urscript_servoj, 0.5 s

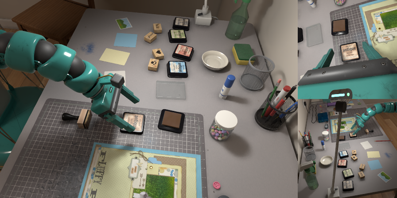R joints -16 7 26 18 48 -19 1, 759 -309 58, 67 0 -74, 0 -100 0, 90. Torso joints 725. Camera 824 -675 592, -3 62 -78, 99 10 4
servoj([-0.2847, 0.1150, 0.4579, 0.3097, 0.8375, -0.3233, 0.0191])
rq_move(46)
set_torso([0.725])

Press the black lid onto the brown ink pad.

servoj([-0.3085, 0.1191, 0.4243, 0.2747, 0.8169, -0.2891, -0.0582])
